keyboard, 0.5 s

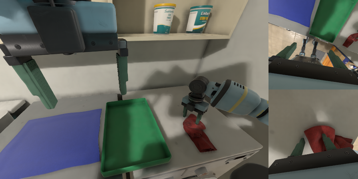R 321 436 366, 8 99 -12, 55 -14 -82, 60. L -80 100 140, 0 100 0, 95 0 32, 110. Base. Head -18 33. Camera 1304, 0 55 84, 100 0 0

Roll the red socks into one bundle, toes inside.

R> d1 s1 x24
